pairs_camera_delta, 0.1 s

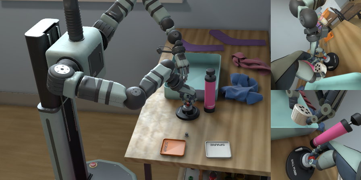R 242 59 1897, 7 84 55, 99 -12 6, 8, tips 13 27 104, 20 46 105, 5 49 105, -9 36 47. L 220 -56 1942, 12 91 39, -24 -35 90, 26, tips 13 -19 105, 19 -58 106, 5 -58 105, -8 -36 47. Base. Camera 1158, -7 -84 -54

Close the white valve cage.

R: position x=-4 y=-8 z=-7 rotation rx=+0.1 ry=+0.6 rz=-1.9 grip=+11 thumb thumb_x=+0 thumb_y=-6 thumb_z=+0 index index_x=+0 index_y=+9 index_z=+0 middle middle_x=+0 middle_y=+8 middle_z=+0 ring ring_x=+0 ring_y=-1 ring_z=+2 | L: position x=+0 y=+0 z=+0 grip=-15 thumb thumb_x=+1 thumb_y=-16 thumb_z=-4 index index_x=+0 index_y=+8 index_z=-2 middle middle_x=+0 middle_y=+7 middle_z=-2 ring ring_x=+0 ring_y=+0 ring_z=+0 | base forward=+0 left=+0 turn_left=+0.0
